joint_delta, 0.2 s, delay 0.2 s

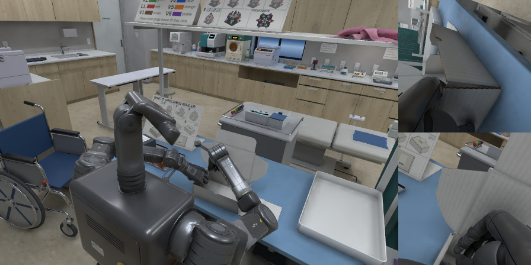R joints 62 8 -57 89 32 -77 60, 549 89 114, 3 32 -95, 99 15 8, 0, tips 14 41 123, 22 53 126, 4 52 125, -13 54 122, -28 55 109. L joints 69 50 -85 108 61 -33 -34, 509 118 30, 58 1 -81, -5 100 -2, 4, tips 15 -39 124, 21 -58 126, 4 -59 125, -13 -59 121, -28 -58 109. Torso joints 306. Base. Camera -287 -373 788, 75 48 -45, 56 -83 4

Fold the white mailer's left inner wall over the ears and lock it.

R395668603658562633493538t502478502i498522500m500523500r500520500l500521500 L497500500499498502501496t503479491i499513495m500504498r501501500l500503499 B500500500
